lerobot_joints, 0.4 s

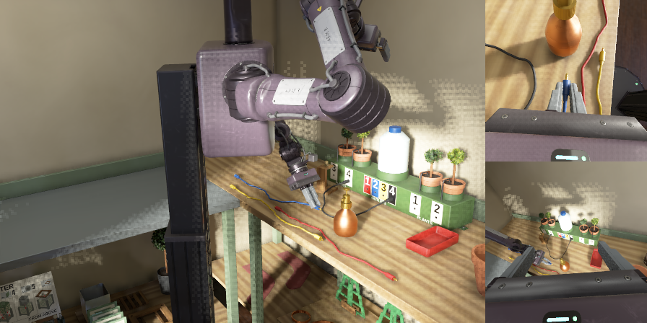R joints 96 59 -40 139 -68 15 -44, 363 -24 622, 43 75 -50, 83 -55 -11, 110. L joints 55 89 -121 112 0 7 -136, 300 310 68, 36 -48 -80, -80 -60 0, 12. Torso joints 826. Base. Camera 49 -1255 758, 0 95 -32, 100 -1 -4
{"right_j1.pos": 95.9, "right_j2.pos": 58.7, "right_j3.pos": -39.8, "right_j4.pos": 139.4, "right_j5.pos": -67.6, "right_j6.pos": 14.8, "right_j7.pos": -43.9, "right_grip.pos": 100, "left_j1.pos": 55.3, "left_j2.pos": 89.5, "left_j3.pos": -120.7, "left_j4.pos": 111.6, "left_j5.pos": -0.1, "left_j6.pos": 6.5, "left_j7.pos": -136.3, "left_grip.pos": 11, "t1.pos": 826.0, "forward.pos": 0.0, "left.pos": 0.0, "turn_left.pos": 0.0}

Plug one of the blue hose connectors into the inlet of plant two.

{"right_j1.pos": 95.9, "right_j2.pos": 58.7, "right_j3.pos": -39.9, "right_j4.pos": 139.3, "right_j5.pos": -67.6, "right_j6.pos": 14.8, "right_j7.pos": -44.1, "right_grip.pos": 100, "left_j1.pos": 58.6, "left_j2.pos": 89.2, "left_j3.pos": -114.4, "left_j4.pos": 112.8, "left_j5.pos": -2.2, "left_j6.pos": -3.6, "left_j7.pos": -118.3, "left_grip.pos": 0, "t1.pos": 825.9, "forward.pos": -0.2, "left.pos": -0.2, "turn_left.pos": 0.0}
